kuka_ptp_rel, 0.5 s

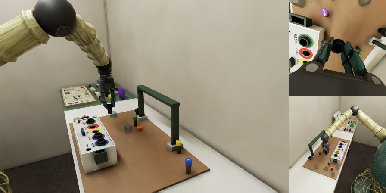R joints 120 23 52 99 -66 -64 -25, 751 -35 173, 2 -2 -100, 100 -6 2, 33. Torso joints 654. Base. Camera 435 -1068 538, 45 84 -30, 87 -48 -5

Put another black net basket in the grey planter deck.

PTP_REL {A1 6.92, A2 8.94, A3 -2.71, A4 15.04, A5 -3.36, A6 0.81, A7 4.92}
GRIP(32.2)
